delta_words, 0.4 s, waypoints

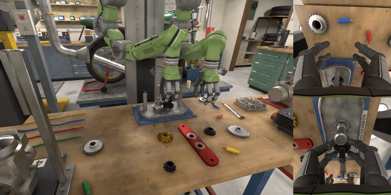R 101 287 602, 0 100 0, -24 0 97, 27, tips 19 -21 146, 18 22 147, -18 22 146, -18 -21 146. L 279 305 630, 0 100 0, 25 0 -97, 63, tips 18 39 147, 18 -39 147, -18 -39 147, -18 39 147. Base. Camera 363, 0 43 90, 100 0 0

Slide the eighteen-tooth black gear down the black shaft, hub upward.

R right 1 down 13 tipaway 0 close 15t499512495i501481493m501488497r501514496 L right 0 open 1t500500500i500500499m500500499r500500499 B500500500
